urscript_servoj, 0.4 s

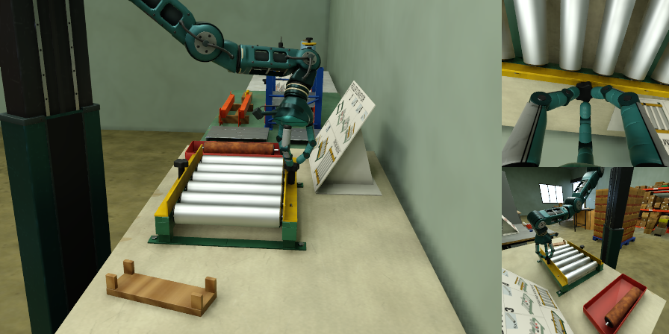R joints -45 42 43 -33 -108 -57, 451 294 148, 1 1 -100, -15 99 1, 21, tips 0 -20 153, 17 10 152, -15 8 151. Torso joints 834. Base. Camera 1078 -813 551, -53 78 -32, 82 57 1
servoj([-0.7894, 0.7315, 0.7471, -0.5716, -1.8798, -0.9931])
rq_move(219)
set_thumb([0.000, -0.020, 0.153])
set_index([0.017, 0.010, 0.152])
set_middle([-0.015, 0.008, 0.151])
set_torso([0.834])
set_base([0.000, 0.000, 0.0000])

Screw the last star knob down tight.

servoj([-0.8135, 0.6013, 1.0219, -0.6809, -1.7932, -1.3795])
rq_move(209)
set_thumb([0.000, -0.020, 0.152])
set_middle([-0.023, 0.013, 0.155])
set_base([0.000, 0.000, 0.0004])
